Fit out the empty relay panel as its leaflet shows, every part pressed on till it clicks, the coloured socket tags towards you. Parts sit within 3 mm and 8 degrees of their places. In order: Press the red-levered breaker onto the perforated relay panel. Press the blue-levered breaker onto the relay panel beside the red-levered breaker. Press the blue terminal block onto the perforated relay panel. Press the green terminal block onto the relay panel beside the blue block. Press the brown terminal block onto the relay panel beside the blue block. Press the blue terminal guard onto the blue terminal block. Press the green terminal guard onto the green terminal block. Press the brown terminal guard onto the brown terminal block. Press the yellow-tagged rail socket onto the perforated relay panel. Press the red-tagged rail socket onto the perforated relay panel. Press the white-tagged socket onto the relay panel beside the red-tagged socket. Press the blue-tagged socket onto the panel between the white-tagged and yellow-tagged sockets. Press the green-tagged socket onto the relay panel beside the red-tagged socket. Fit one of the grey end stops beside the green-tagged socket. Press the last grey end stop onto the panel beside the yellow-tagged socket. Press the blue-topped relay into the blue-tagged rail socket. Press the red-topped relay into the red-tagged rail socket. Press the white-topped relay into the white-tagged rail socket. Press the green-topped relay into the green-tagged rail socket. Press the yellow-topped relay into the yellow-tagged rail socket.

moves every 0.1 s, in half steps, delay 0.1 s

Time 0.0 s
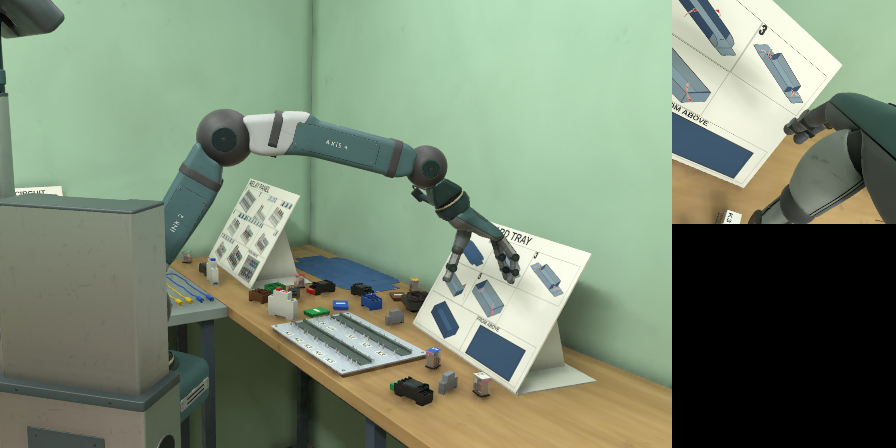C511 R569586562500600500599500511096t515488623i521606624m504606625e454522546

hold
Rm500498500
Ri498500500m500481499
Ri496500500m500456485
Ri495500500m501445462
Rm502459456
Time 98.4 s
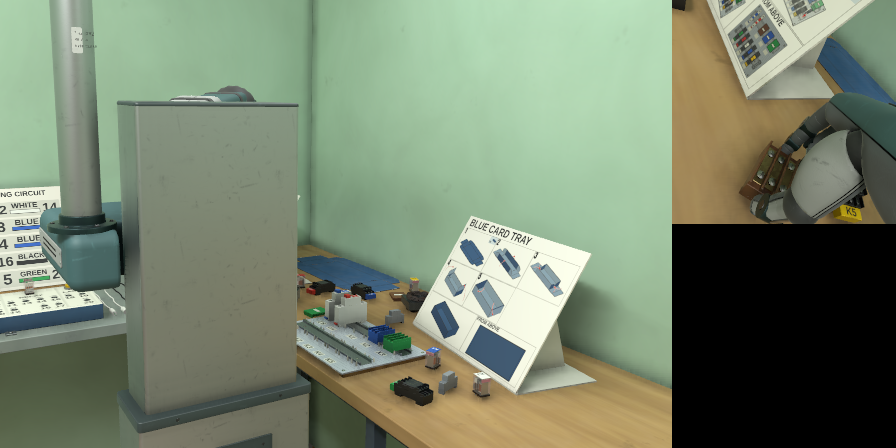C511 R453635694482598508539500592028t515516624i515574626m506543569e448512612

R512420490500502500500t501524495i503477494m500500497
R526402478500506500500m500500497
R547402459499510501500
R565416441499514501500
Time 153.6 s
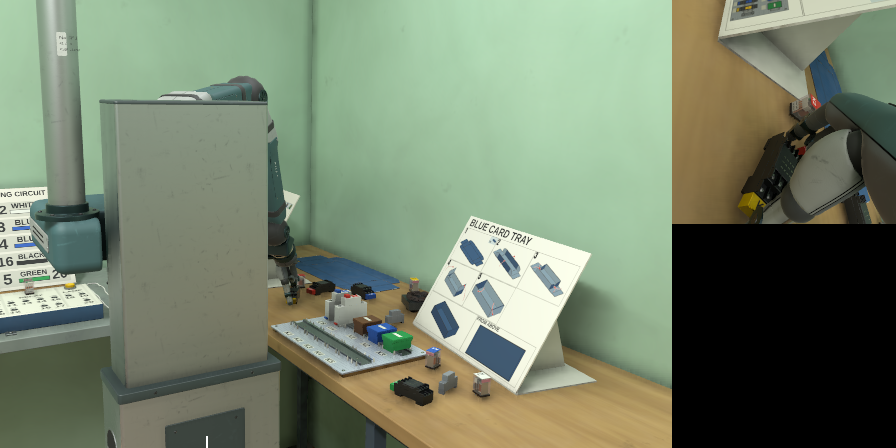C511 R475636696522597505509493599063t515493625i515600626m506543574e451506629

Rt500504500i500506499
Rt500502501i500504500
Rt500504500i500497500m500500498
Rm500500497
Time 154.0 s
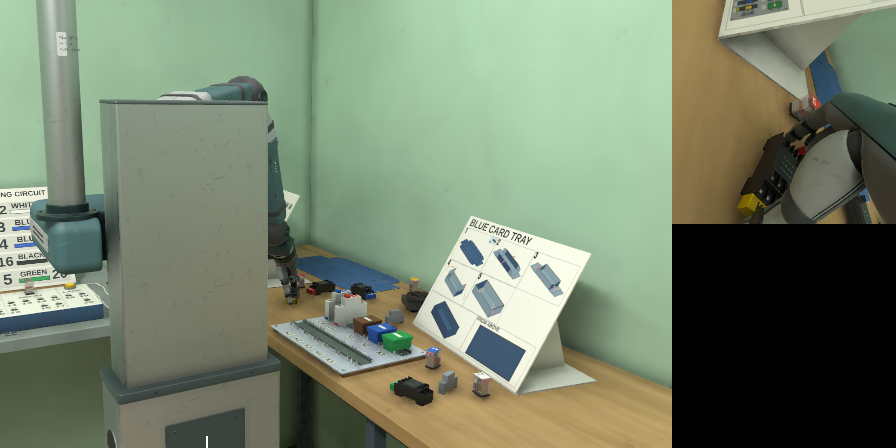C511 R475636696522597505509493599059t515498625i515600625m506543574e451507629

Rt500504500m500500497
R500500500501502501500i500499500m500500497
R501500501502512510500t500504500i500498500
R503498500503522520500
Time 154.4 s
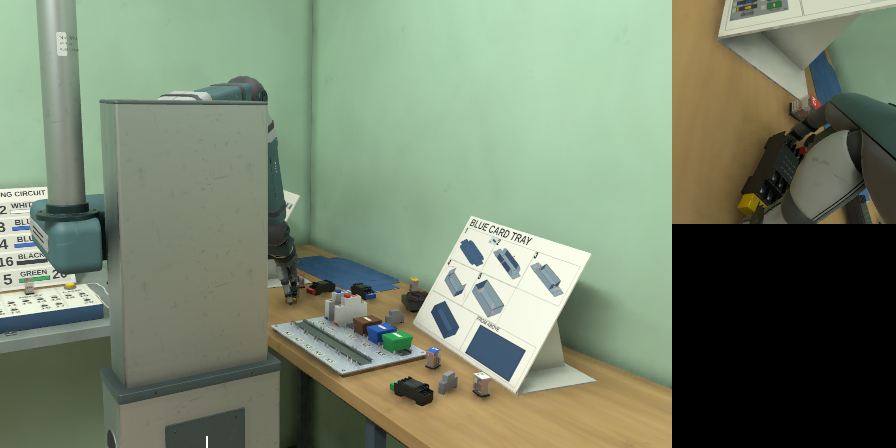C511 R475636696522597505509493599055t515499625i515595626m506544571e451507629

R504498498506530525500
R506500497506534528500
R504500498508530524500
R503500500506520514500
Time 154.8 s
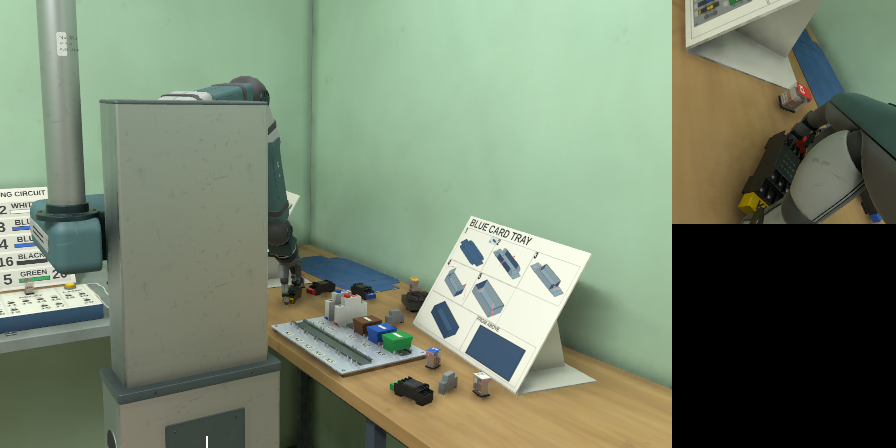C511 R475636696506600506531493595055t515500624i515595625m506544570e453506628

R500502500498492493500
R496502502491468475500
R496500502492472479500
hold
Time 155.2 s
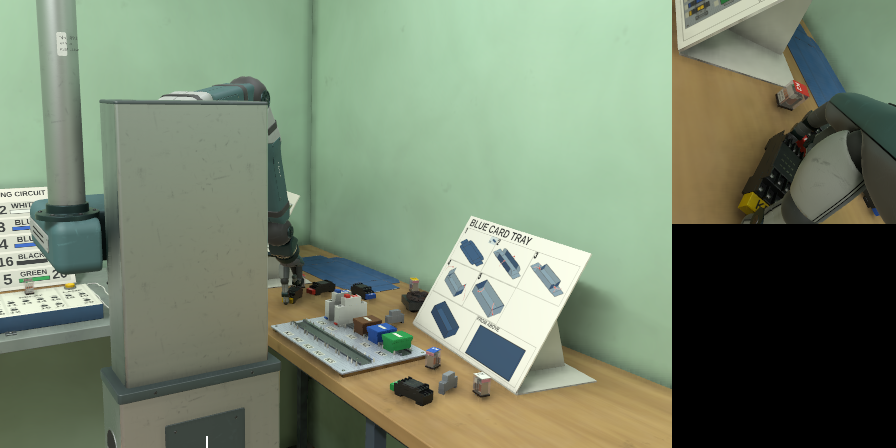C511 R475636696508600505528493596055t515500624i515595625m506544570e453507628

hold
hold
Rt500508501i500492501
R499494499t501516501i501484501m500500498
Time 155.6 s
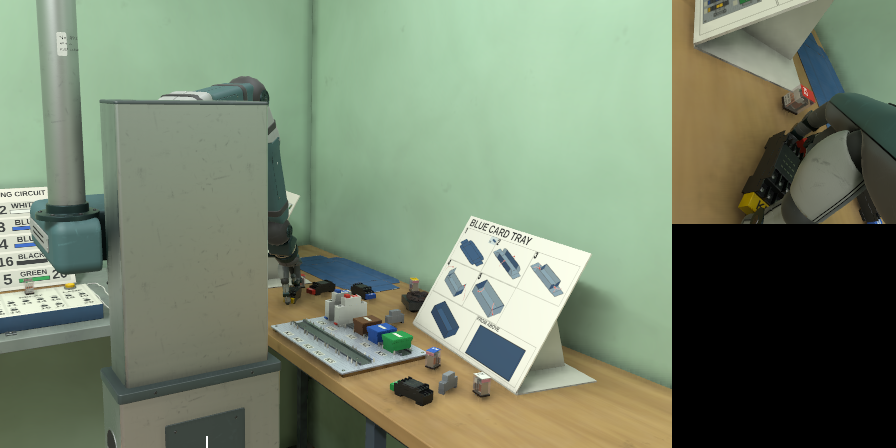C511 R475636696511599505523493597055t515500624i515595625m506544570e452507628

R500472497t501523501i502477501m500500497
R504448496t501523500m500500497
R511420486500502500500t501524499i501476500m500500497
R521404470500506500500m500500497
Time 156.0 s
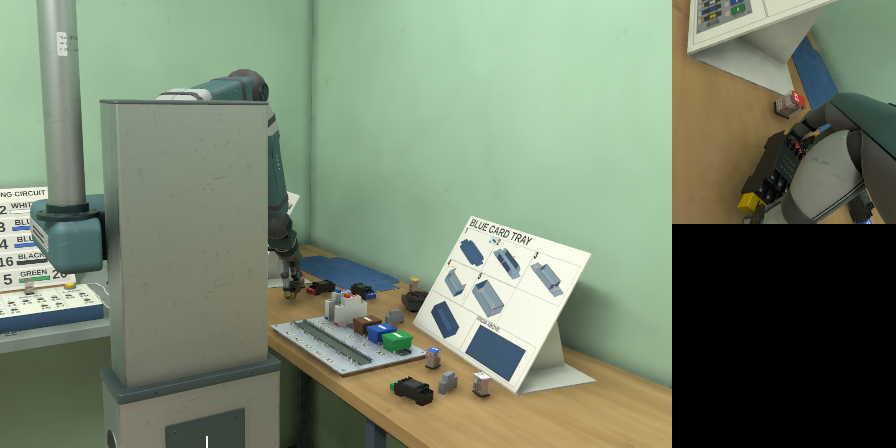C511 R475630696512599505523493597052t515501625i516593626m506544567e452501627

R535406443500510500500
R546422420499514501500
R553444401499518501500m500501498
R555464390499520501500
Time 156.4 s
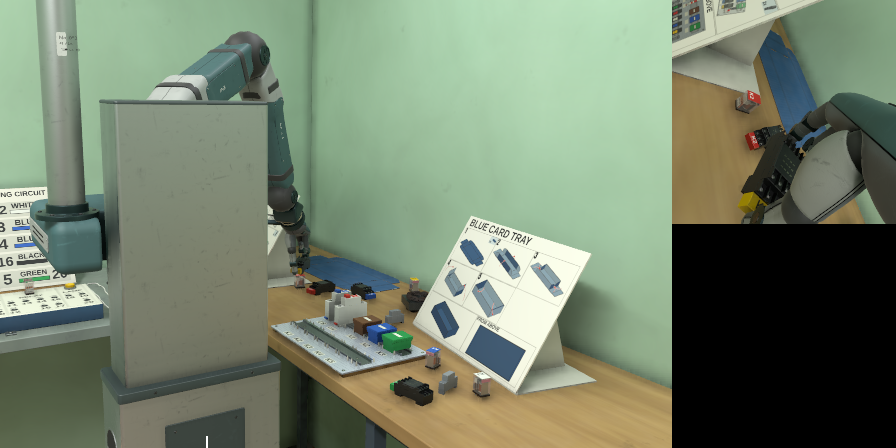C511 R482611685512599504530492595052t515501624i515593626m506544564e454482618

R552482381499522501500
R549494376499522501500
R545500372499524501500
R542500372500526500500
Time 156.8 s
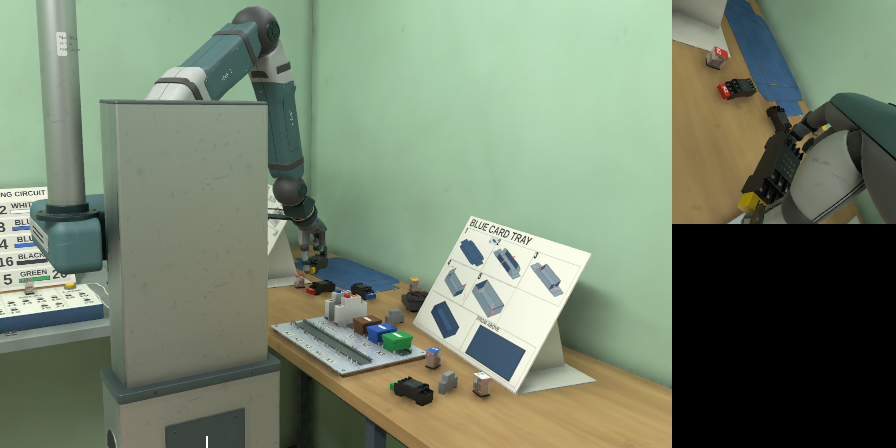C511 R492606660512599502545493589053t515501624i515593626m506545562e461472607

R541500373500526500500
R539502372499528501500
R539502369499530501500
R539502369500532500500
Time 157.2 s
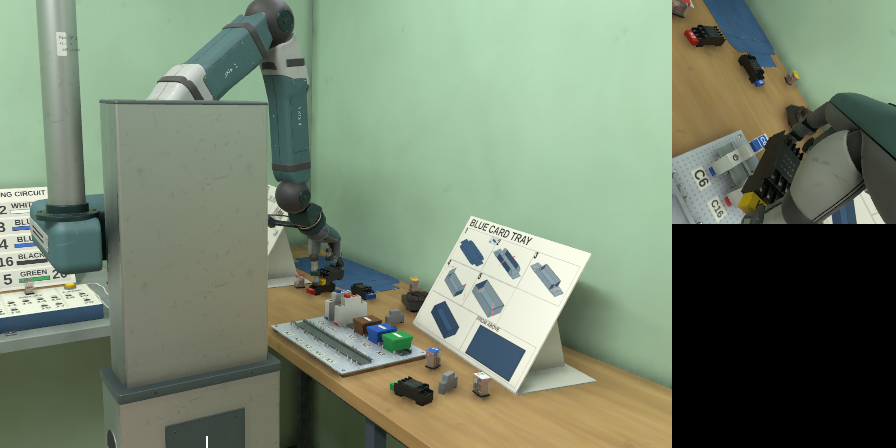C511 R500606633511599501562493578053t515501624i515593626m506545562e469469597

R538506370499532499500
R537514372499534499500
R528536383499532501500
R520560400499526501500
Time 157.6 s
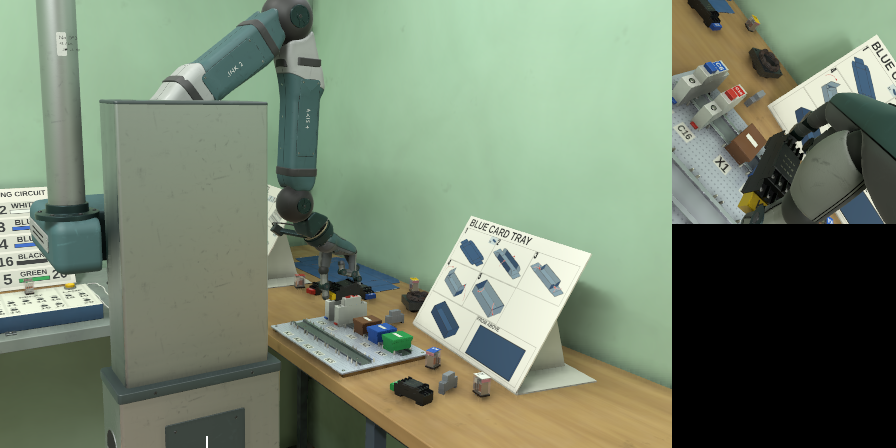C511 R507607606511599498579492561053t515501624i515593626m506545562e479469585

R514574433499518499500
R508576460499510499500
R504564479
R501548490500502500500
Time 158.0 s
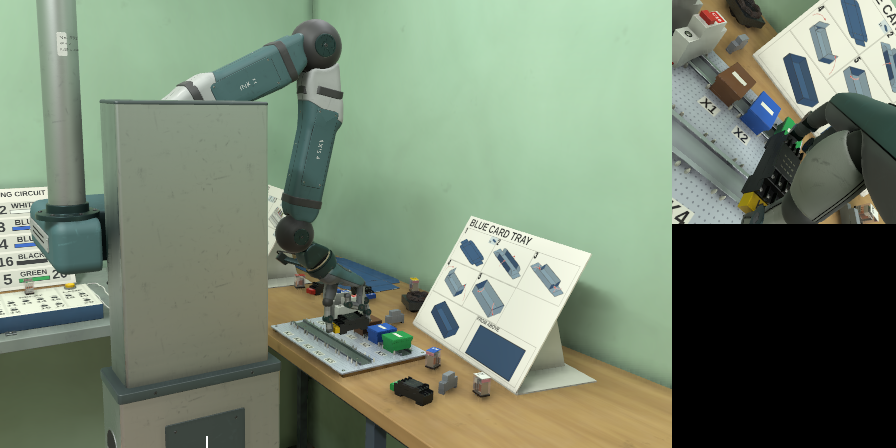C511 R510622592510599497586493550053t515501624i515593626m506545562e492483581

R501526496
hold
hold
hold
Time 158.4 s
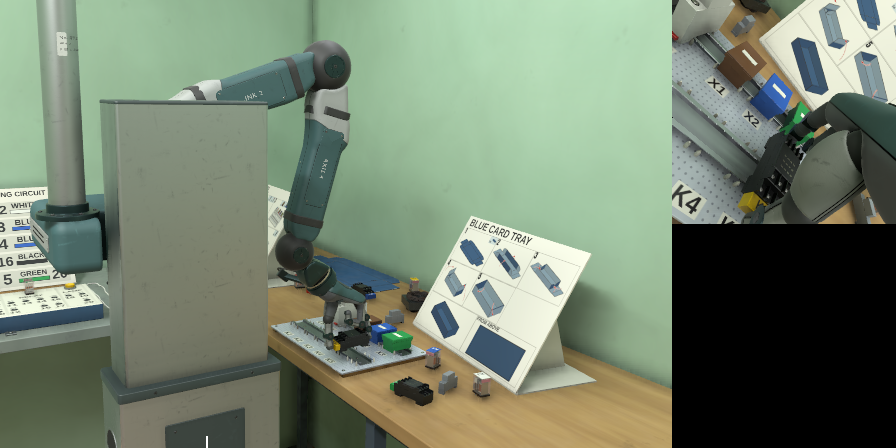C511 R510628591510599496587493549053t515501624i515593626m506545562e496491581

R515494478494500497500
R530488454487500493500
R535484443486500492500
R533486443486500492500
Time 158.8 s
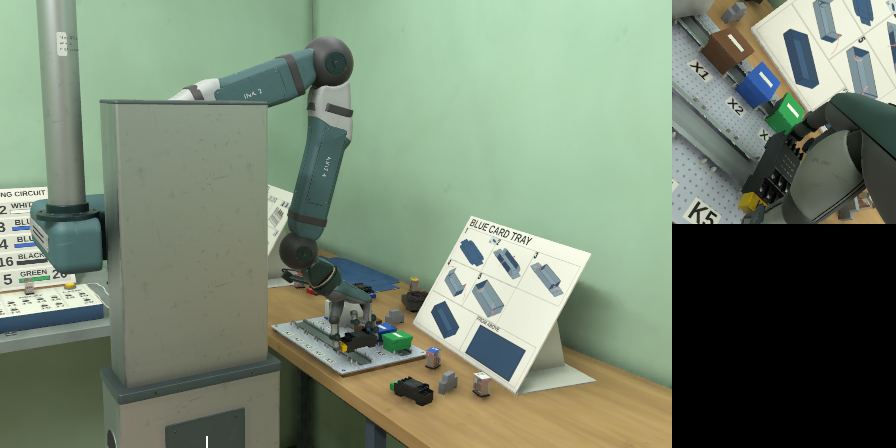C511 R515626584513599491587493549053t515501624i515593626m506545562e496489577

R519492463490500496500
R508496486
hold
hold
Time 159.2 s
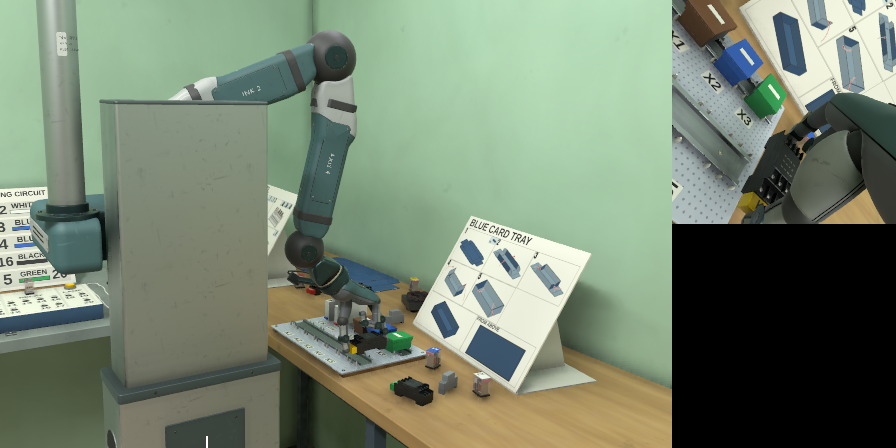C511 R518625578516598485586494550053t515501624i515593626m506545562e498487571

B501500500
R499500499 B510500500
B524500500
B534500501
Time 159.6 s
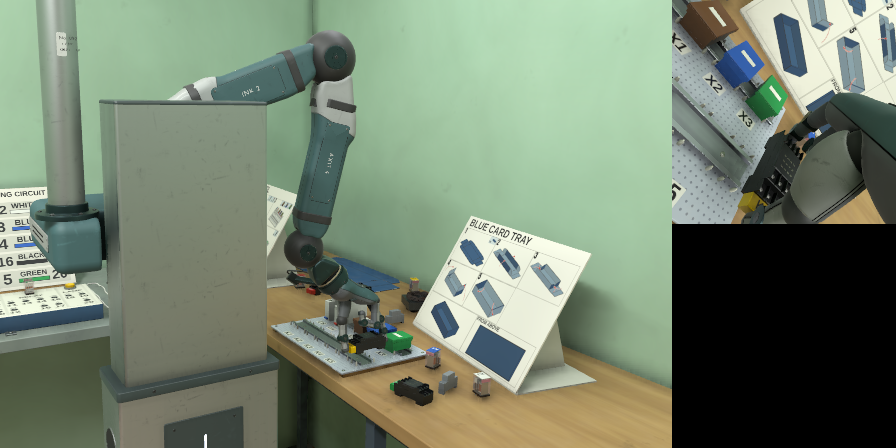C511 R517625580516598486586494550053t515501624i515593626m506545562e497487572

B535500501
B525500501
hold
Rt499524500
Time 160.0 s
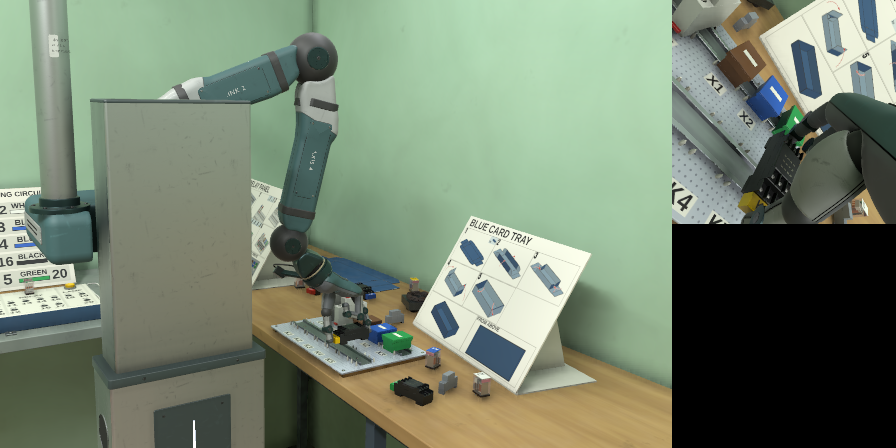C511 R510625592516598485586494550053t515501624i515593626m506545562e490487584

hold
hold
hold
hold
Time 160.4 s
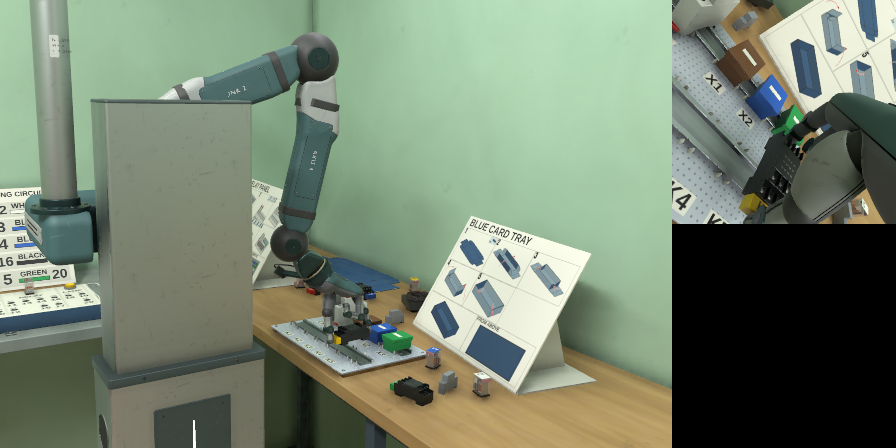C511 R510625591516598485586494550053t514501625i515593626m506545562e490487584

Rt502524500
hold
hold
R500504500501502501500
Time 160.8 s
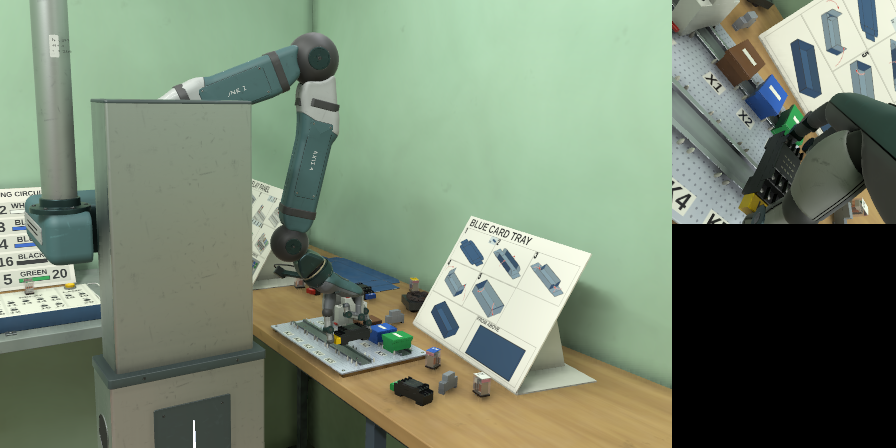C511 R510625591516598485586494550053t514501625i515593626m506545562e490487584

R500508500504504501500
R500514500
R500518500
R500516500
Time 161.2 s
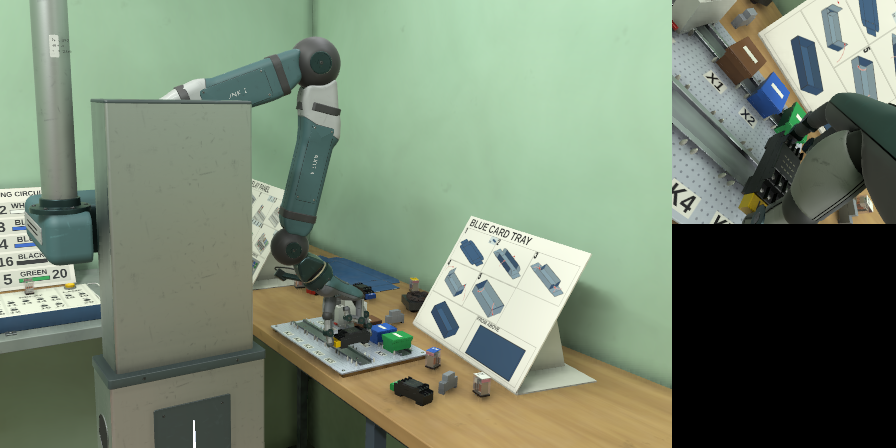C511 R510627591515598487587493548053t514501625i515593626m506545562e491489584

R500512500
R500512500
R500512500
R500510500
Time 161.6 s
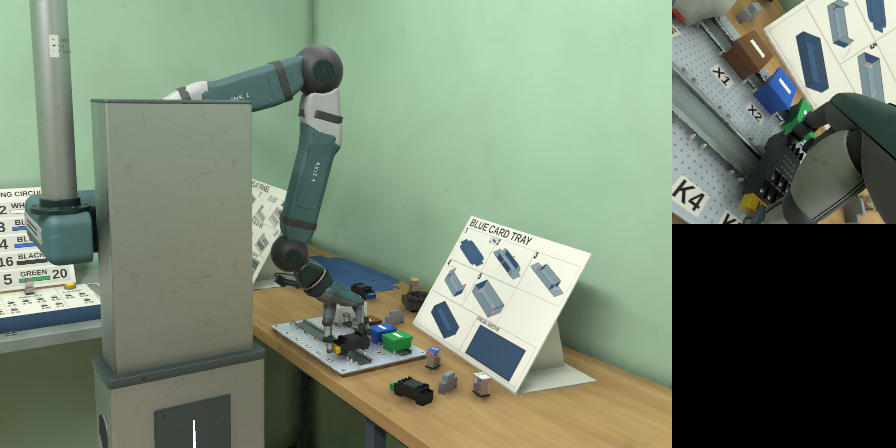C511 R510630591515598487587493548053t514501625i515593626m506545562e492492584

R500510500
R500512500
R500514500
R499518501
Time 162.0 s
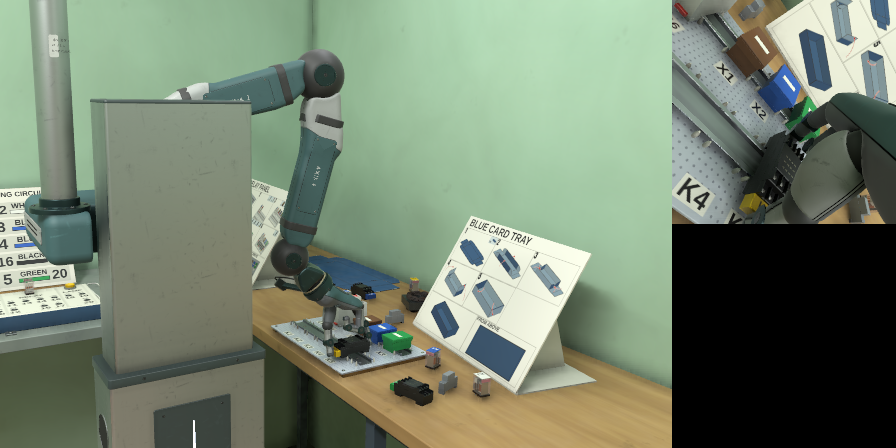C511 R510632591515598487587493548053t514501625i515593626m506545562e493495585

R499520501t504524499
hold
R499512499t503524500
R499502499
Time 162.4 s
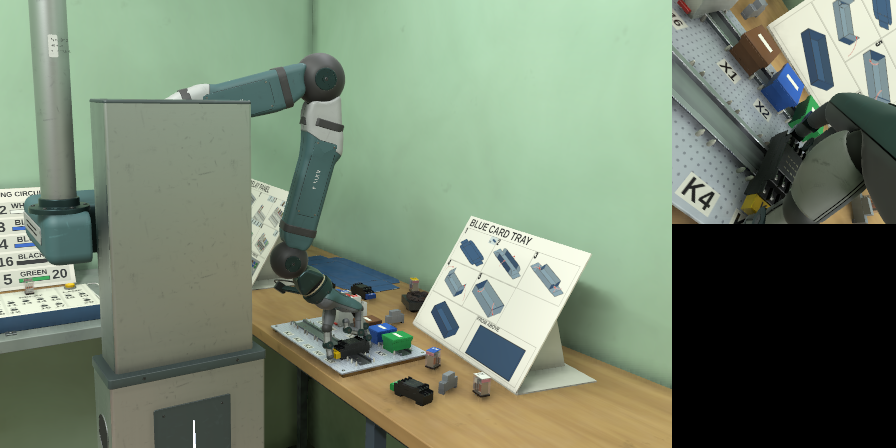C511 R510633591516598487587492548053t513501624i514593625m506545562e493496585

R499492499
R499492499
hold
hold
R500500500t502532498i502468498
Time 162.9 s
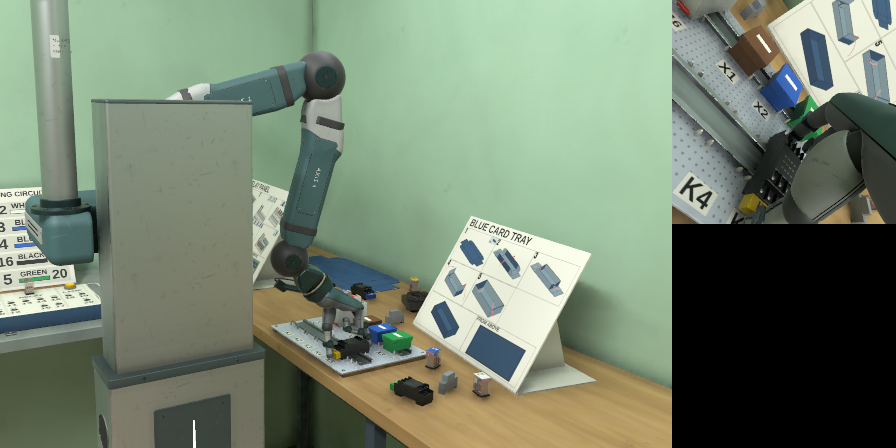C511 R510633591515598487587493548053t514501625i515593626m506545562e493495585

R500506500t502533497i502466497
R499514499t502534497
R499522499
R499522499
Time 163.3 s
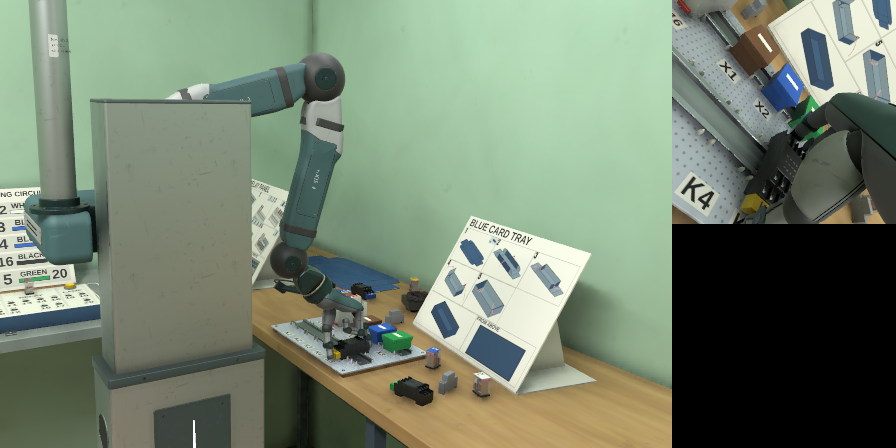C511 R510633591516598487587492548052t513501624i514593625m506545562e493496585

R500516500
R500502500
R500490500
R500490500
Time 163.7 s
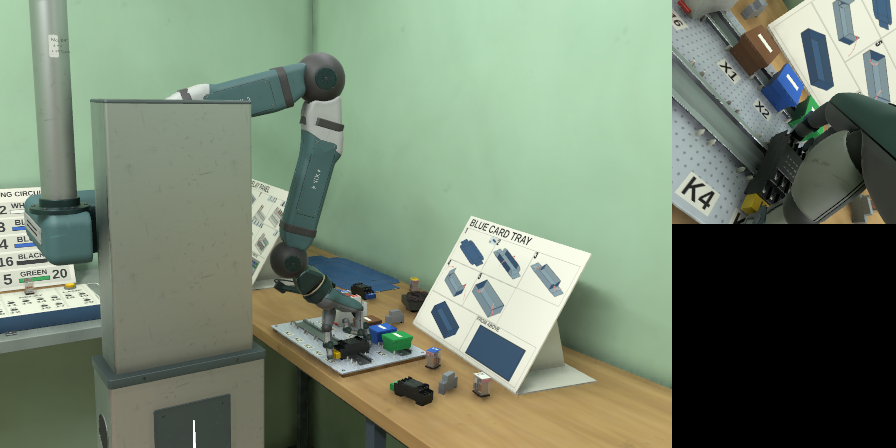C511 R510633591515598487587493548052t513501624i514593625m506545562e493496585

hold
hold
R499484499t502531498i502469499
R499476499t502529498i502471499
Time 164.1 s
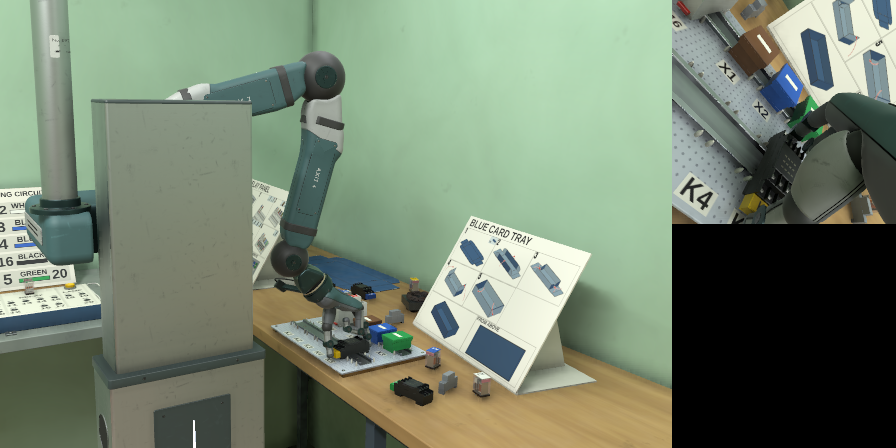C511 R510633591515598487587493548052t514501625i515593625m506545562e493495585

R499474499t502528498i502473499
R499482499t501527499i501474499
Rt502526499i501475499
Rt502525499
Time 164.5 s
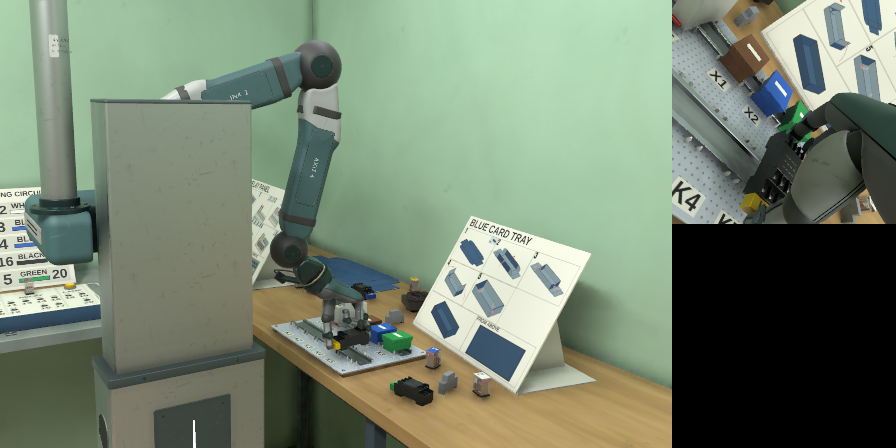C511 R510628591515598487587493548052t514501624i515593625m506545562e491490584

R500500500
Rt501524499i501476500
hold
R503508500497500503500
R504516498497498506500
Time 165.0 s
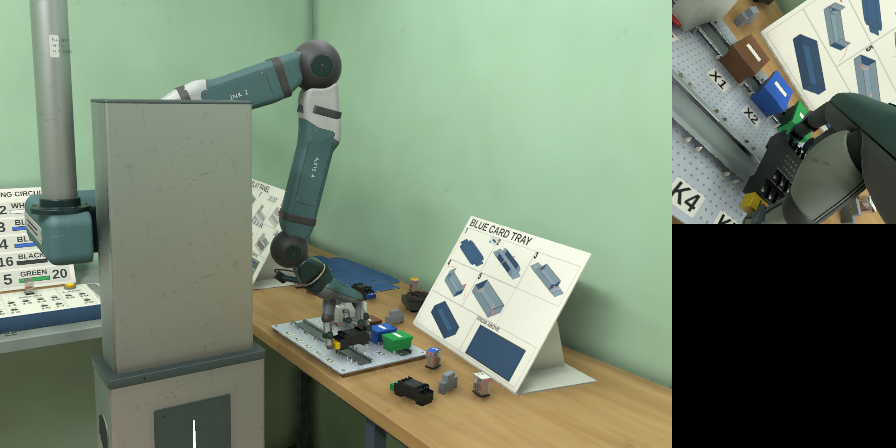C511 R510628591515598487587493548053t514501624i515593625m506545562e491490584

R501516499
R499512499
R500510500
R500510500
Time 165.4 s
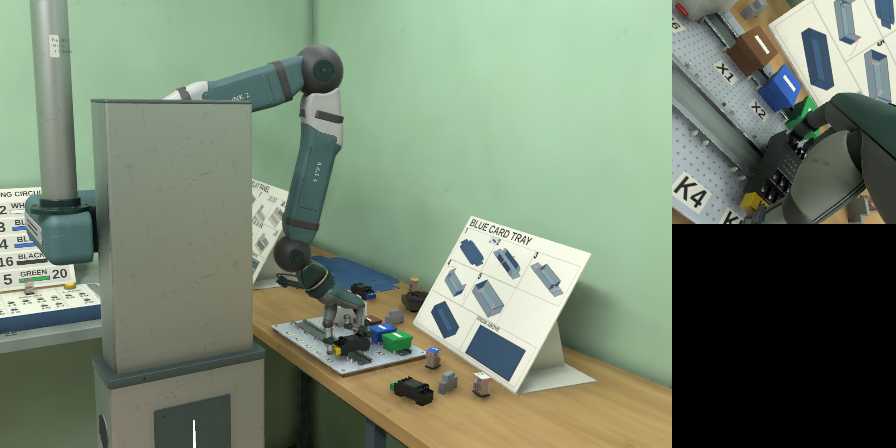C511 R510631591513598485587496549052t514501624i515593625m506545562e492492584

R500512500
R500516500500500500500
R500520500
R500524500
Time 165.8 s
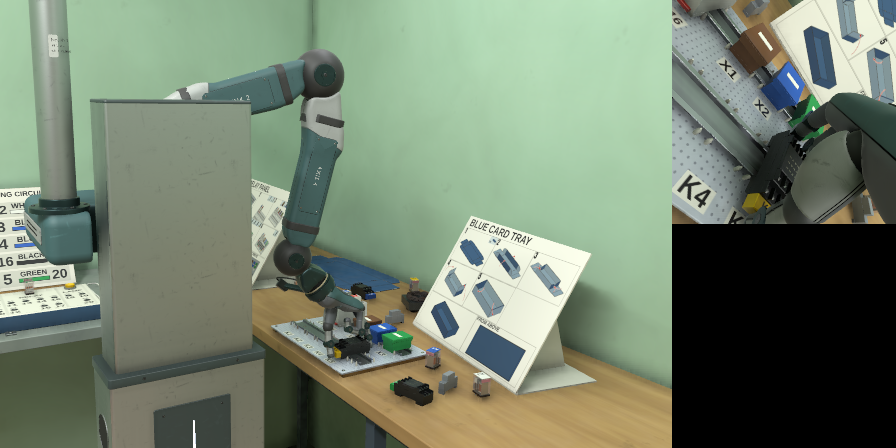C511 R510633591513598485587496549053t513501624i514593625m506545562e493494585

R500522500
R500514500
R500500500
R500488500
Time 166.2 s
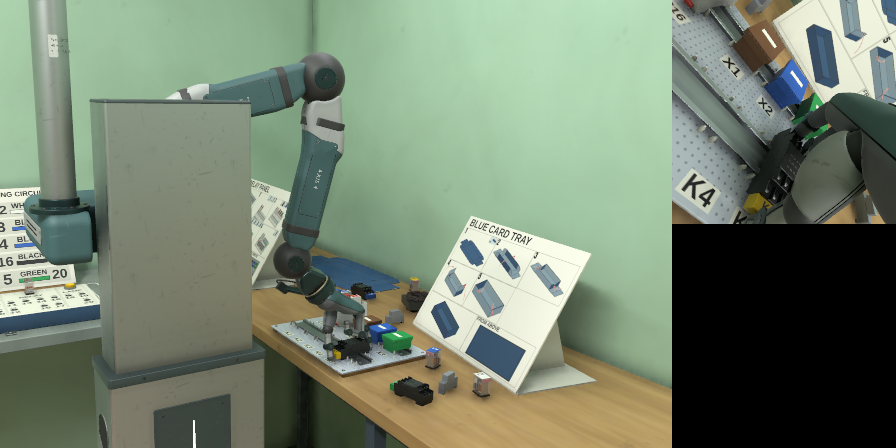C511 R510634591513598485587496549053t513501624i514593625m506545562e493496585

R500488500
hold
hold
R500498500t502532498i502469498
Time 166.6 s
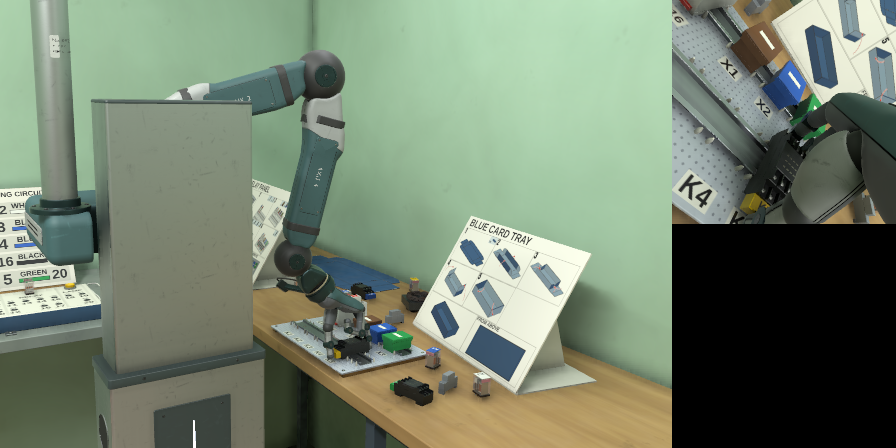C511 R511633591513598485587496549053t514501624i515593625m506545562e493495585

R500506500t502534498i502467498
R499514499t502535497
R497520500
R499520501
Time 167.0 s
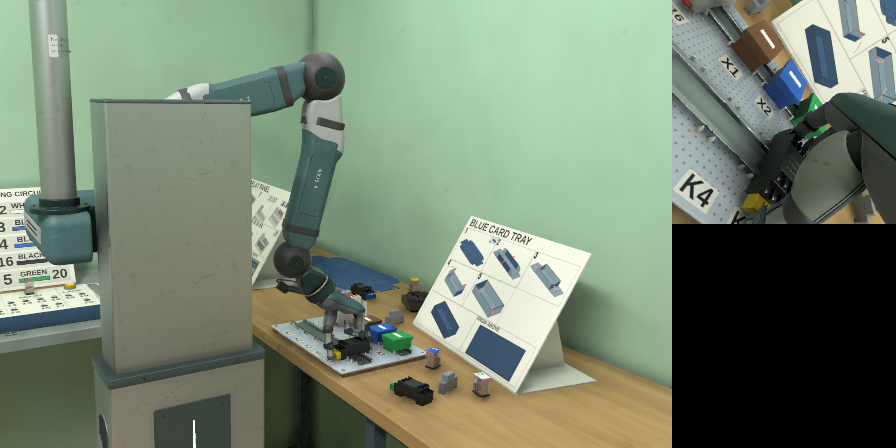C511 R511634591513598486587495549052t513501624i515593625m506545562e493496585

R500514500
R500502500
R500490500
R500488500
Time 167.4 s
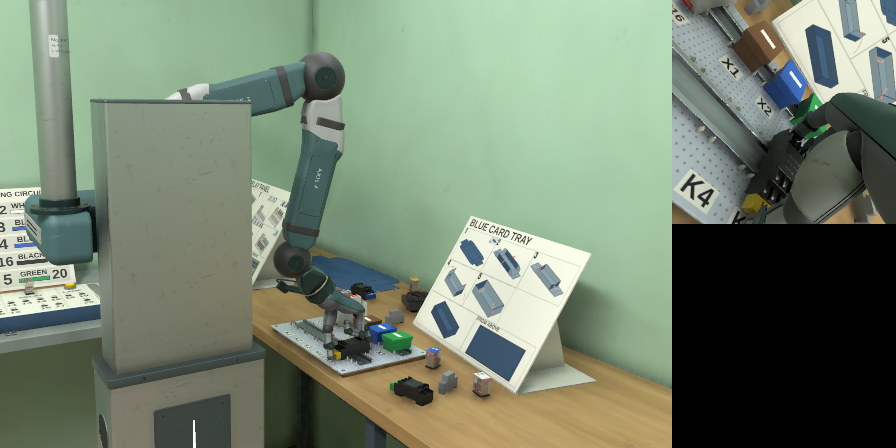C511 R511634591513598485587496549052t513501624i515593625m506545562e493496585

hold
hold
hold
R499484501t502533498i501468498
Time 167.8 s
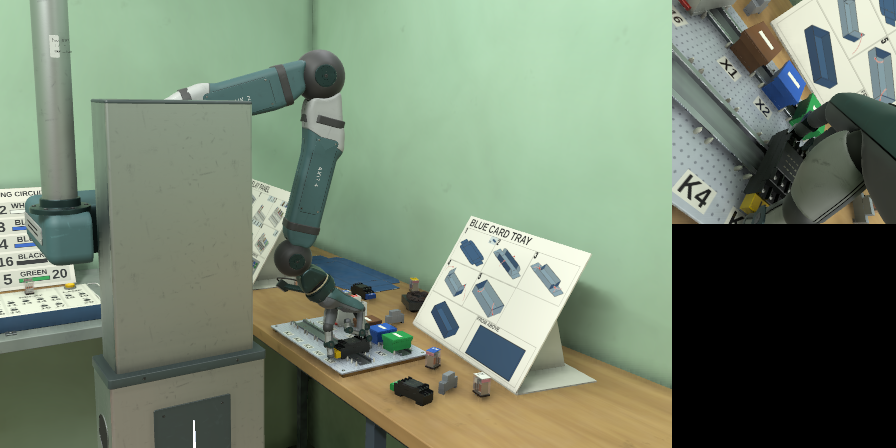C511 R511633591513598485587496549052t514501624i516592626m506545562e493495585

R499476501t502530498i501471498
R499478499t502529499i502473499
R500486500t502527499i502474499
R500492500i502475499
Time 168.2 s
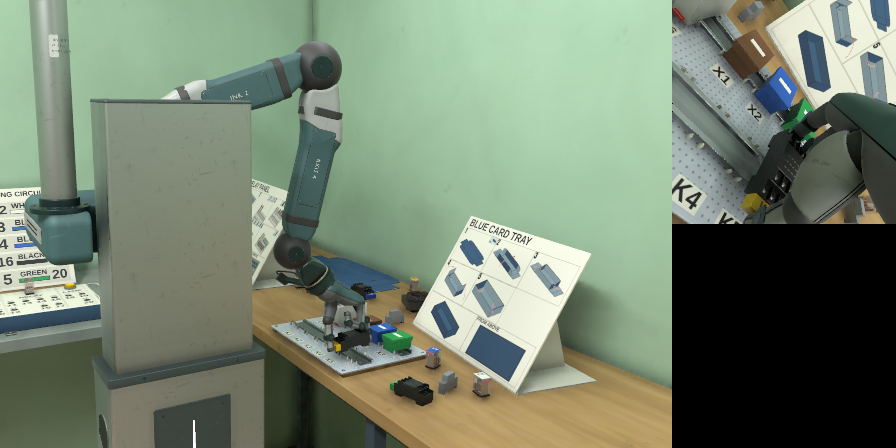C511 R510629591513598485587496549053t514501624i515592626m506545562e491491584

Rt502526499
Rt501525500i501476500
hold
R497498503
R486488523500492500500
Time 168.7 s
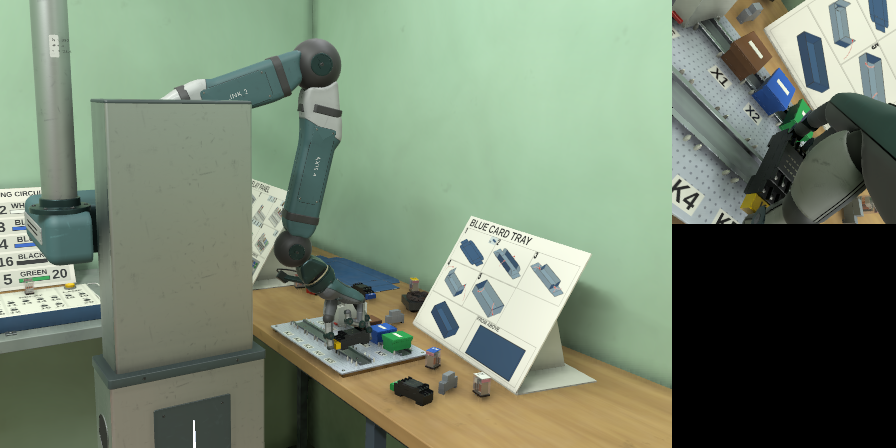C511 R510629591513598485587496549053t514501624i516593626m506545562e491490584

R471478547500482500500
R449482576499472501500
R433490596499464501500
R423496606499460501500
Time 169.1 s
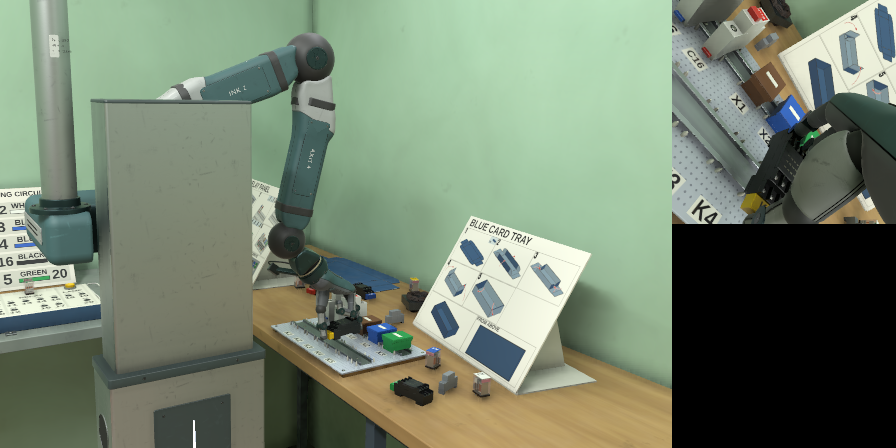C511 R504625600514598486581497559053t514501625i516593626m506545562e487486592

R419500611499458501500
R420500612499458501500
R423500618499458501500
R428500622499460501500
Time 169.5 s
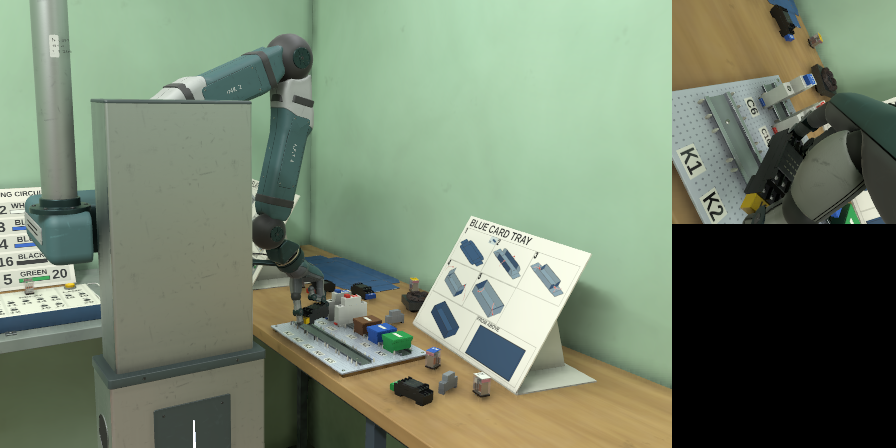C511 R489625623518598489559498581053t514501625i516593626m506545562e475486611

R428502622499462501500
R426508615499464501500
R427516605499468501500
R438532582501476501500
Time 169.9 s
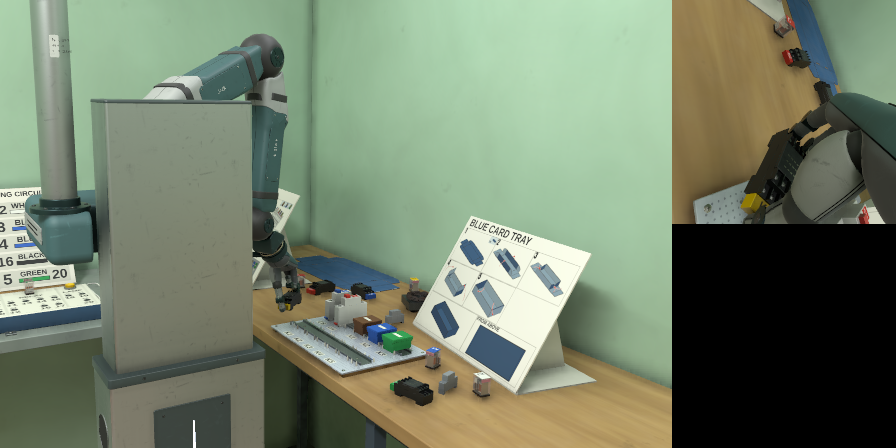C511 R474626647520598493533500594053t514501625i516593626m506545562e459485625

R453546558501484501500
R471550530500490500500
R486544512
R494526503
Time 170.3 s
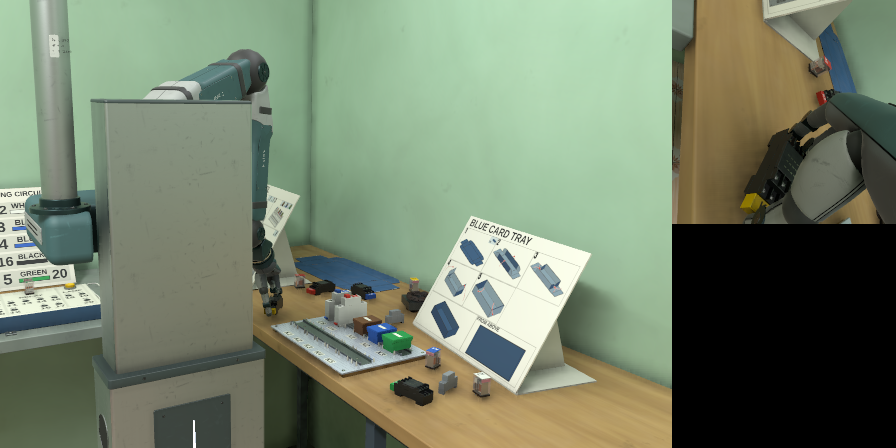C511 R465634660520598495520501598053t514501625i516593626m506545562e452494634

hold
hold
hold
Rt502520500i501480500
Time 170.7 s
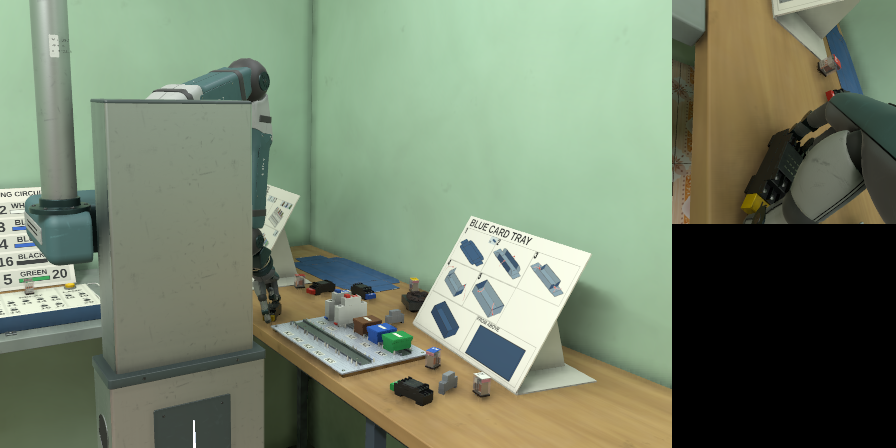C511 R464638661520598495520500598053t514501625i516593626m506545562e452497635

Rt502515501i500485501
Rt502511501i500489501
Rt501509501i500492501
Rt501507501i500494501m500500501
R500502500t501506500i500495500m500500502
Rt500505500i500495500m500500503
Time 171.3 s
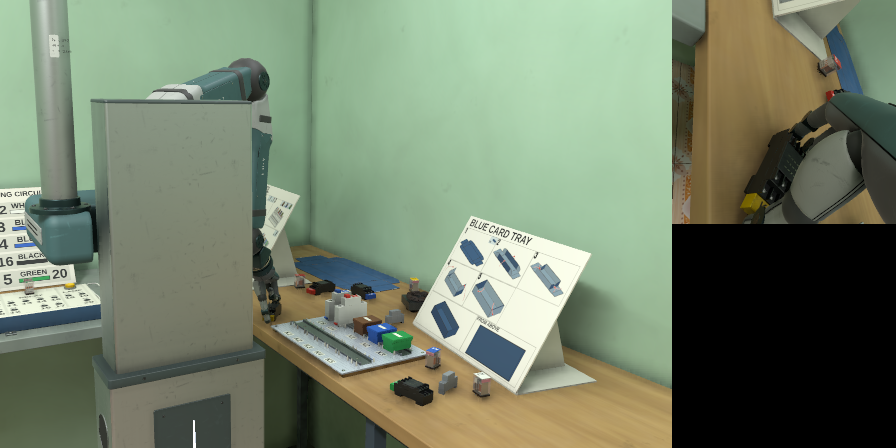C511 R464638661520598495520501598054t514500625i515594626m506545563e452497635

Rt500504500i500496500m500499503
Ri500497501m500499504
Rt500503501
Ri500498500
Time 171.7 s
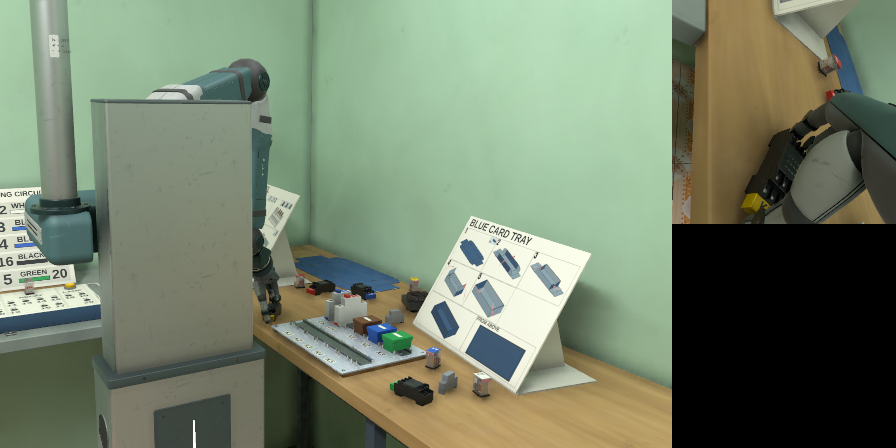C511 R464638661520598495520501598054t514500624i515594625m506544567e452497635

R500498500t500501500i500499500m500500499
R500492500t500499500i500501500m500500498
R500464500t500497500i500503500
R499436499t500495500i500505500
R496430499503498497500t501493500i500506500m500500503
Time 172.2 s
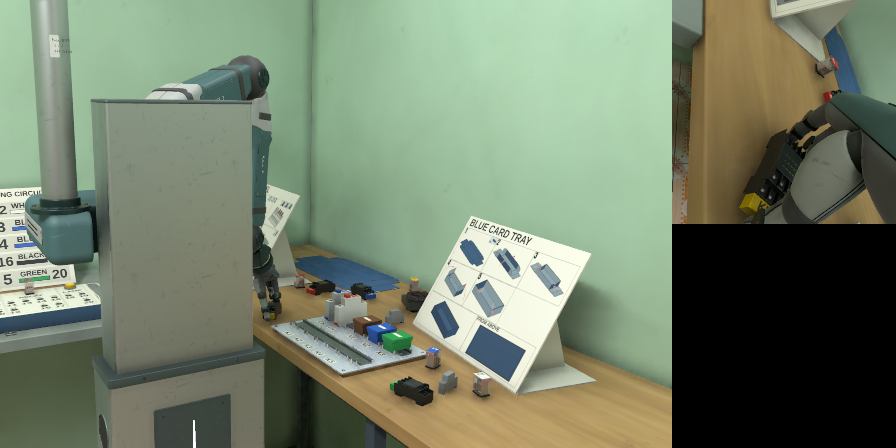C511 R464634661520598495520501598057t514498624i515596625m506544566e452494634

R491442497504496496500t501496500m500500506
R486464497507494493500m500500506
R482482496508492491500m500500504
R486494497506494494500m500500502
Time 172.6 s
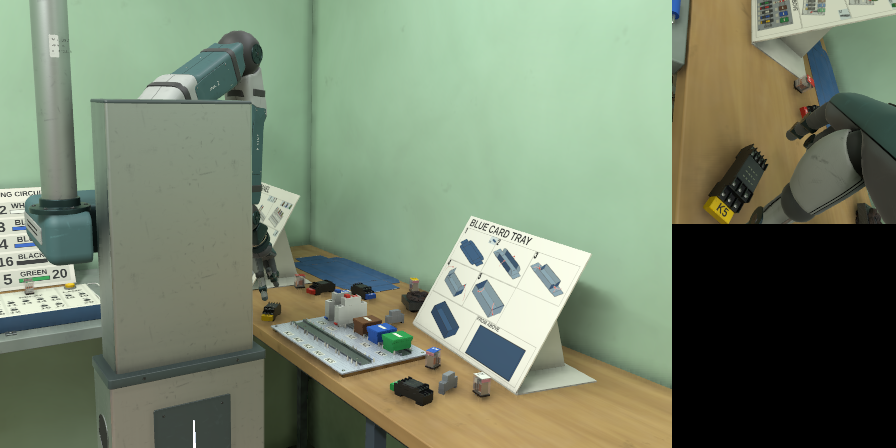C511 R462622660523597500517496598066t515492624i515602625m506543571e448483630

R494498500503498497500m500500502
hold
hold
R509524503500506503500
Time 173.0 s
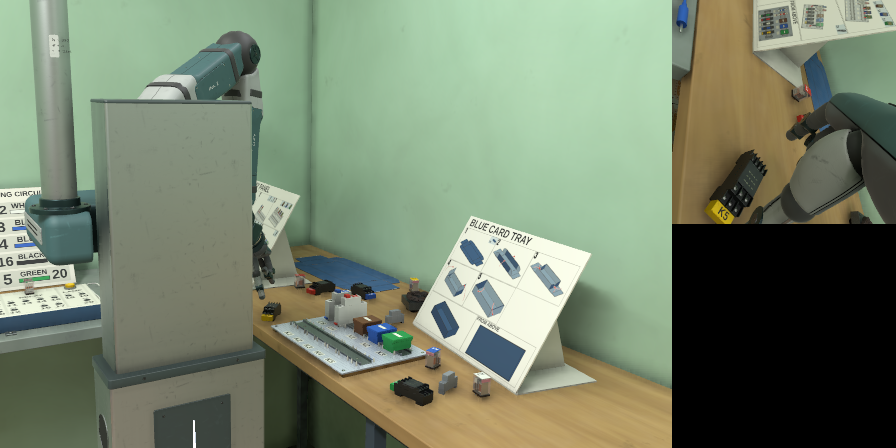C511 R461621660526597503514493599065t515492624i515602625m506543574e447483631

R517548505500510506500
R516556504502508504500
R509550503501504501500
R503540500
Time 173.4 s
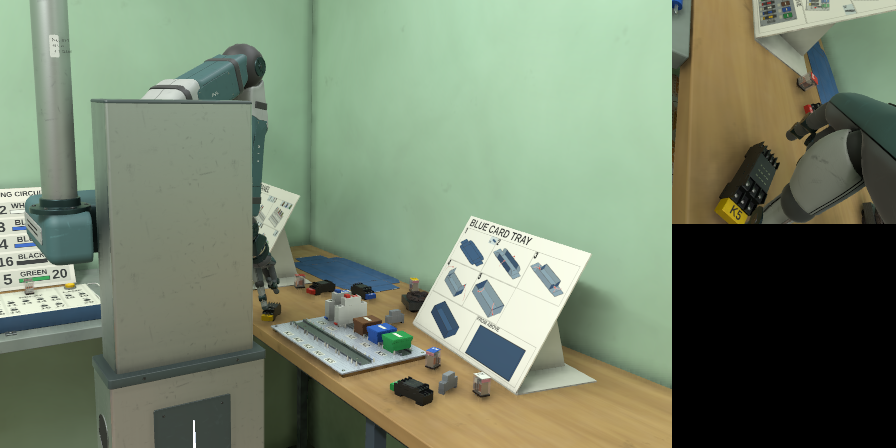C511 R463629661523597502519493598065t515492624i515602625m506543574e450491634

R500530500
R500516500
hold
hold
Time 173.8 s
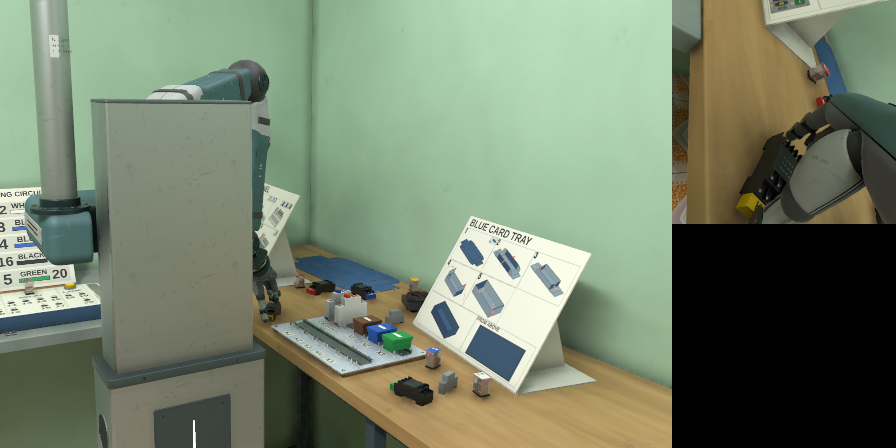C511 R464636661523597502520493598065t515492624i515602625m506543574e452498636

Rt500504500i500494500
hold
Rt500504500i500495500
Rt500504500i500496500
